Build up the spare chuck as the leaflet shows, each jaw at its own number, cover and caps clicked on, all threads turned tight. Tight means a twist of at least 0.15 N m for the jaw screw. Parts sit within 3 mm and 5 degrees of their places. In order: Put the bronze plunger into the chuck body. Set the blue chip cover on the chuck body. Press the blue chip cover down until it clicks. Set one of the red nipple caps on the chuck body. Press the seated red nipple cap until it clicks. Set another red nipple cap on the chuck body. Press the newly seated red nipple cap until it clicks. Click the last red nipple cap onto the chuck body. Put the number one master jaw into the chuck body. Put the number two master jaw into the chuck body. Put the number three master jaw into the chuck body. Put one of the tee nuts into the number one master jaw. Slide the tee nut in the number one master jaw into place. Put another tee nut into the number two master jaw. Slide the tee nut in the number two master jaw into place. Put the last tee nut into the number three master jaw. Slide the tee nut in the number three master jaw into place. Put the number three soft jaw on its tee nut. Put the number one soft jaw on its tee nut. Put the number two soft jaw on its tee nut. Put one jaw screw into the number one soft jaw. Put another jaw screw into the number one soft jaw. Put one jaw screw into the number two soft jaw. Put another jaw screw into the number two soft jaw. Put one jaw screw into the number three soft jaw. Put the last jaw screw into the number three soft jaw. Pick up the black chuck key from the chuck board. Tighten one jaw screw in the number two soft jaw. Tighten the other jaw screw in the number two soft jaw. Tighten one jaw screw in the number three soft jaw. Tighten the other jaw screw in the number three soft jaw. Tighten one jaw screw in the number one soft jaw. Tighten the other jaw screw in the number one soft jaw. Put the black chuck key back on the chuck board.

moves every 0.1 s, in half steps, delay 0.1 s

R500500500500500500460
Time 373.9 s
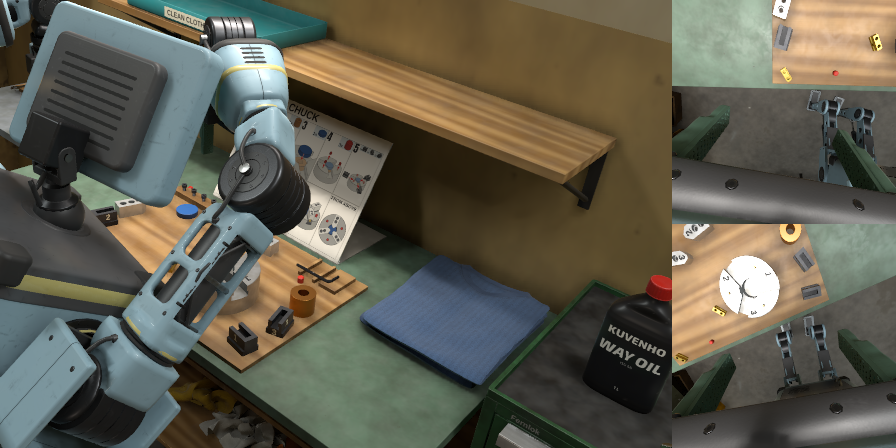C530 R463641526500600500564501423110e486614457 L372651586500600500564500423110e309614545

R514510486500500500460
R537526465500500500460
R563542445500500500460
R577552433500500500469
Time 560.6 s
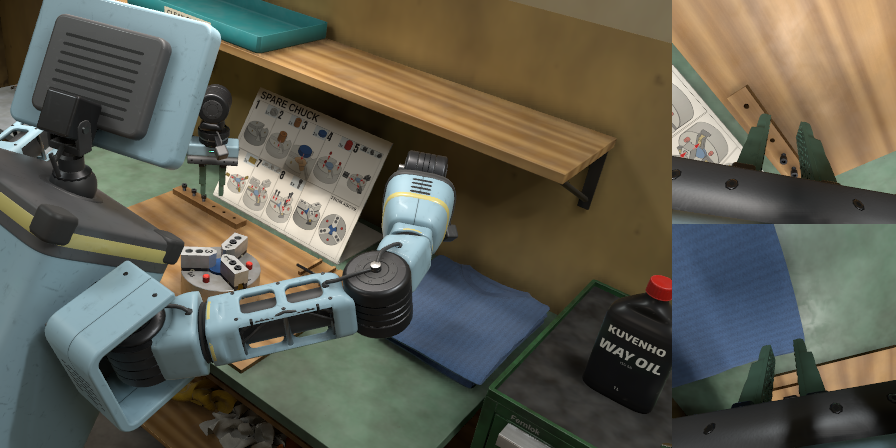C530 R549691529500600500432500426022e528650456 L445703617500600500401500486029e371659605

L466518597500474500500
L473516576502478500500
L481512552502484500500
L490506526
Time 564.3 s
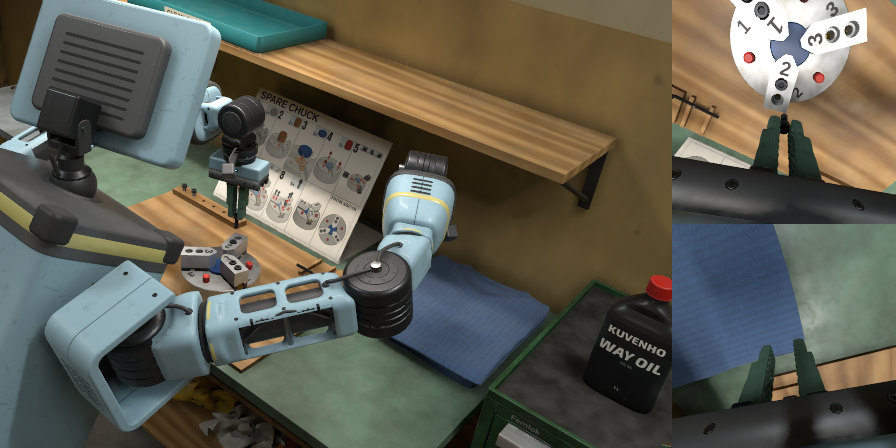C530 R550691529500600500432500426022e528650456 L466690568500600500407500536011e394651594

L504500492
hold
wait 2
L500504500
L500508498
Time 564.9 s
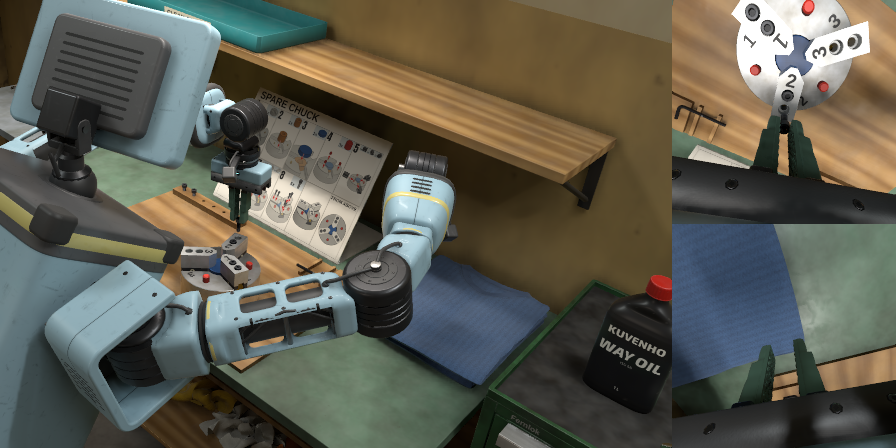C530 R549691529500600500432500426022e528650456 L467690566500600500408500538011e397651593

L500510498
L500510500
L500510500
L500510500
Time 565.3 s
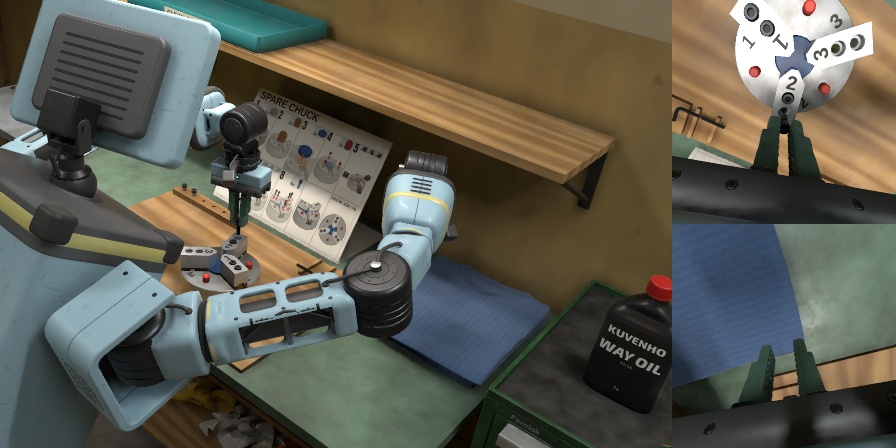C530 R549691529500600500432500426022e528650456 L467692565500600500408500538011e397652593

L500510500
L500510500
L500510500
L500508500
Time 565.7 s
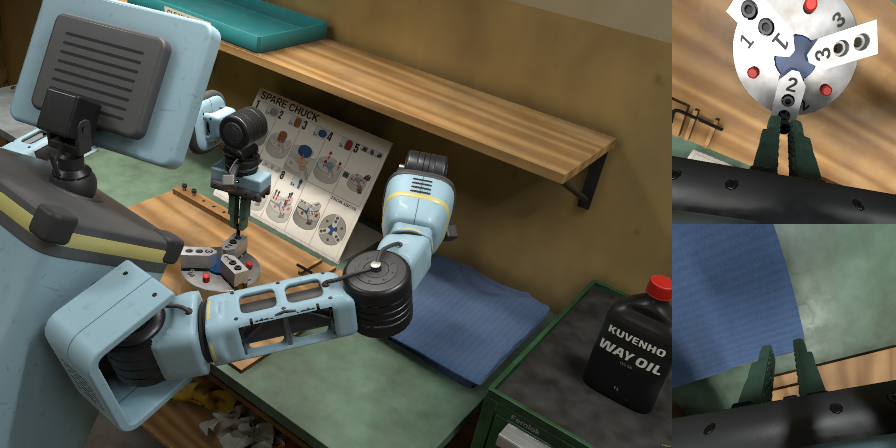C530 R549691529500600500432500426022e528650456 L467694565500600500408500538011e397653593

L500506500
L500504500
L500504500
hold
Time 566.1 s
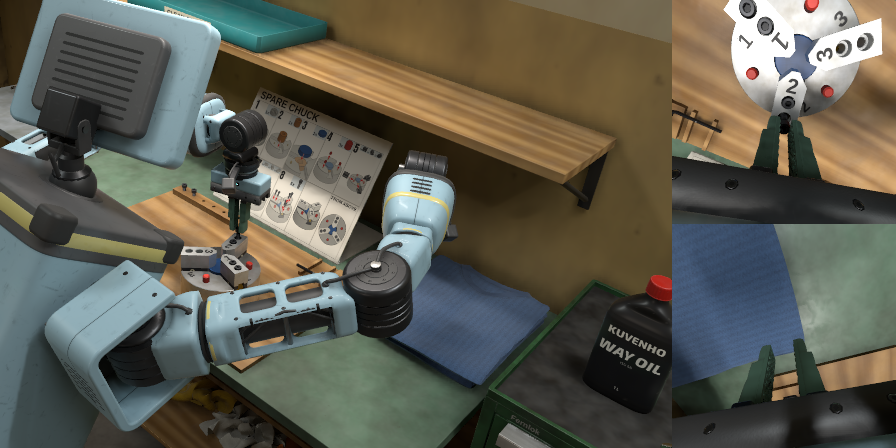C530 R549691529500600500432500426022e528650456 L467695565500600500408500538011e397654593

L500502500
L500502500
L500504500
L500506500
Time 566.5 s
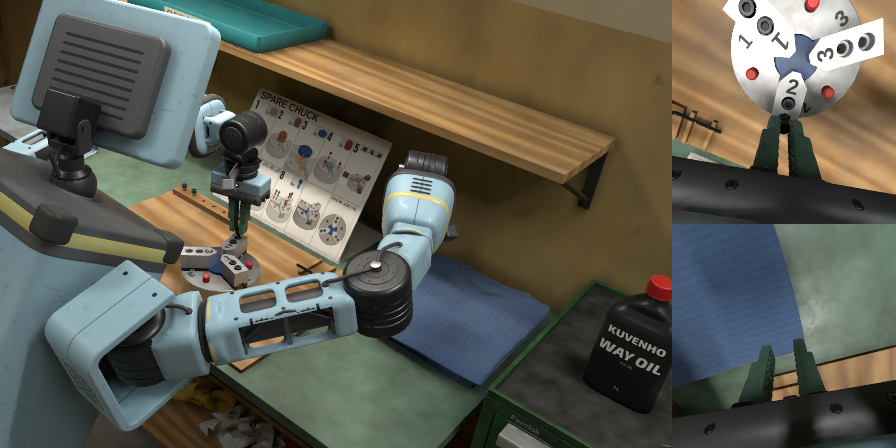C530 R549691529500600500432500426022e528650456 L467696565500600500408500538011e397654594

L500508500
L500508500
L500510500
L500510500
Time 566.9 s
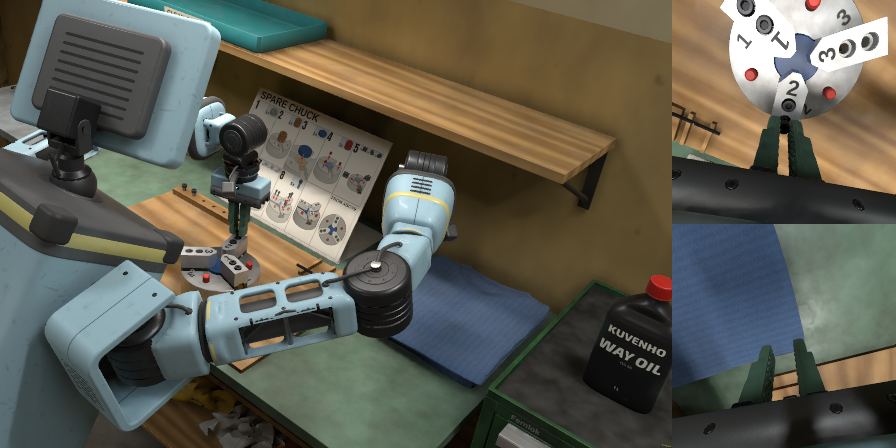C530 R549691529500600500432500426022e528650456 L467698565500600500408500538011e397655594

L500510500
L500510500500500500513e498496500
Le498494500
hold
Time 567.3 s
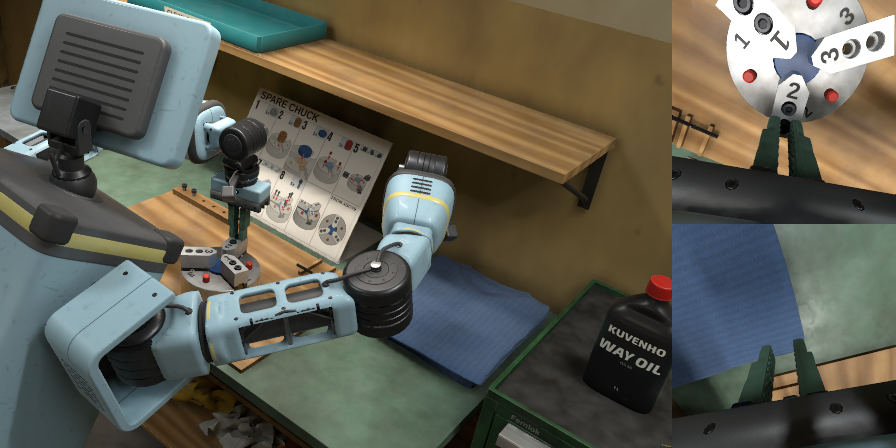C530 R549691529500600500432500426022e528650456 L467700565500600500408500538012e397655594

hold
hold
hold
L500490500
L498478504500498500505
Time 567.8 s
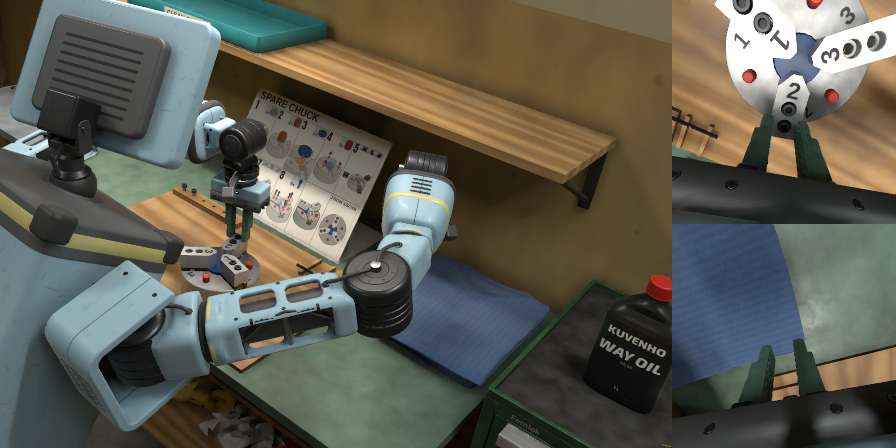C530 R549690529500600500432500426022e528650456 L467700565500600500408500538024e397655594

L490466520500484500500
L481466542500466500500
L469484567500450500500
L462506583500438500500
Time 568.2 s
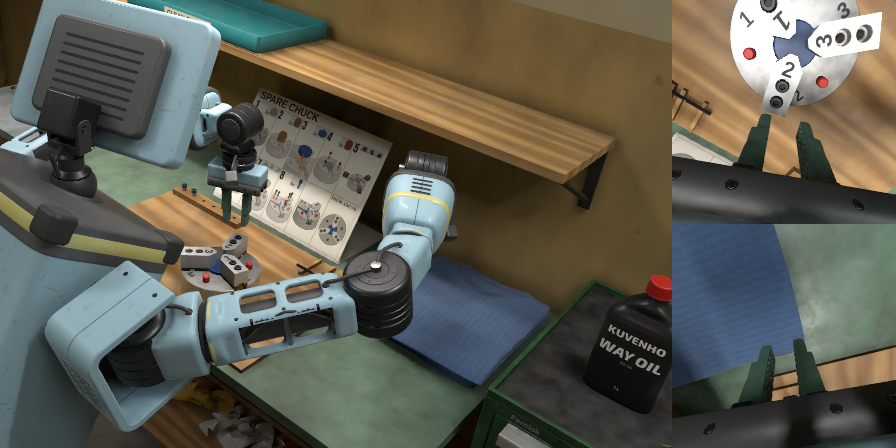C530 R549690529500600500432500426022e528650456 L464693572500600500402500522029e394652595

L460518589500430500500e441506529
L460520589500430500500e442504525
L460518589500432500500
L460518589500430500500
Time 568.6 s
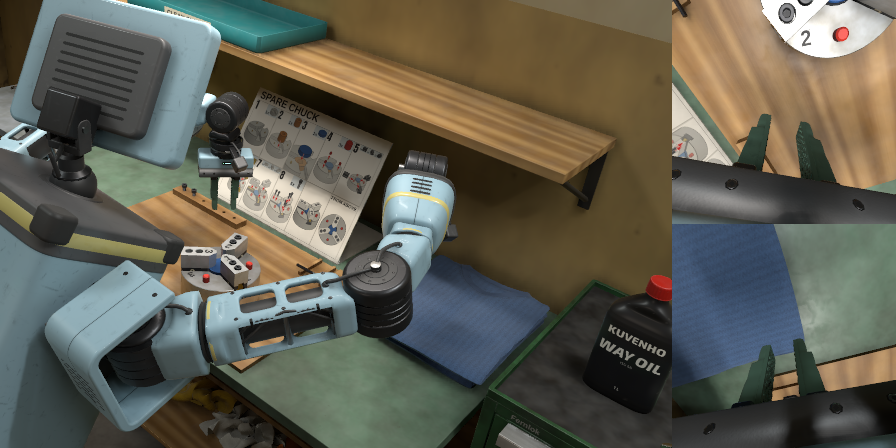C530 R549690529500600500432500426022e528650456 L455697591500600500405500470029e381653601

L460518589500430500500
L460518589500430500500
L460518589500432500500e462502509
L460518587500432500500
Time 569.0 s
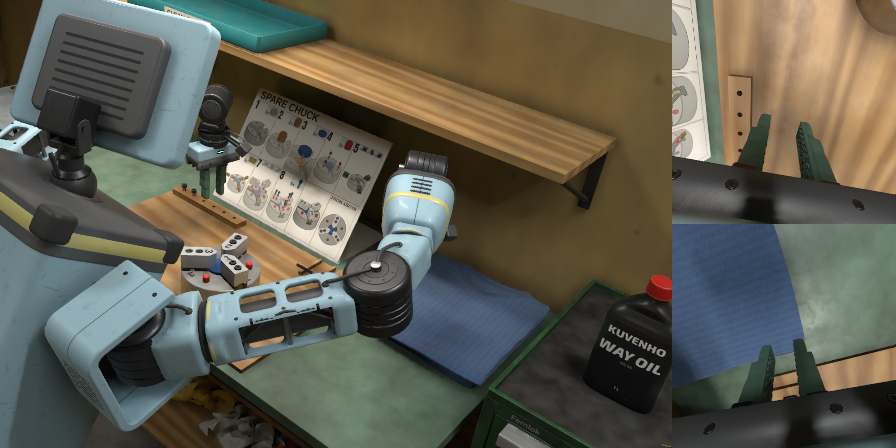C530 R549691529500600500432500426022e528650456 L446701610500600500433500426029e371657605

L458516587502432500500
L460518589502432500500
L460520589500430502500
L462518585500432502500
